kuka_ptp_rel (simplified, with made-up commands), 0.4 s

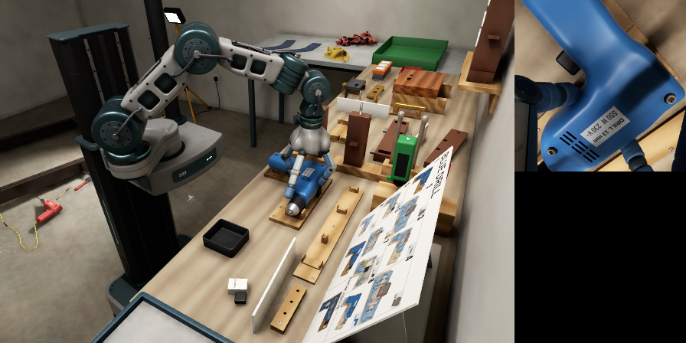R joints 60 -105 43 76 2 62 36, 478 183 64, 0 -2 -100, 99 14 -1, 66, tips 0 -42 157, 123 0 139, 0 43 158, -123 0 139. Torso joints 574. Base. Camera 884 -537 624, -53 65 -55, 79 62 -3

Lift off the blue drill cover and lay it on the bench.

PTP_REL {A1 -0.06, A2 -0.04, A3 -0.89, A4 0.12, A5 0.08, A6 0.73, A7 0.02}
GRIP(49.3)
SET_thumb({thumb_x 0.0, thumb_y 20.4, thumb_z -15.7})
SET_index({index_x -8.8, index_y 0.0, index_z 7.0})
SET_middle({middle_x 0.0, middle_y -25.9, middle_z -27.7})
SET_ring({ring_x 7.9, ring_y 0.0, ring_z 5.3})
